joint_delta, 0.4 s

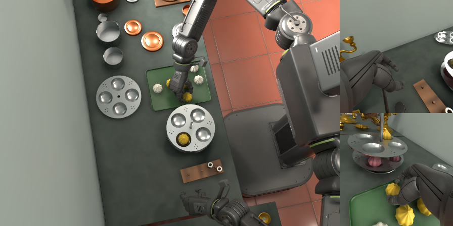R joints 85 70 -115 117 108 -25 -5, 401 -168 25, -30 36 -88, 77 64 0, 21, tips 13 15 105, 13 63 105, 6 36 62, -8 33 55, -18 33 50. L joints 110 72 -122 129 58 -36 82, 469 187 131, 0 -47 -88, -100 0 0, 17, tips 13 -19 104, 13 -60 105, 5 -37 62, -9 -33 56, -18 -33 50. Torso joints 671. Base. Camera 553 270 1402, -5 -27 -96, -98 20 0

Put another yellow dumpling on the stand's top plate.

R508504502506497493508481t500507499i500492499m500500497r500500497l500500498 L500500500500500500500501t500500500i500500500m500500500r500500500l501500499 B500500500
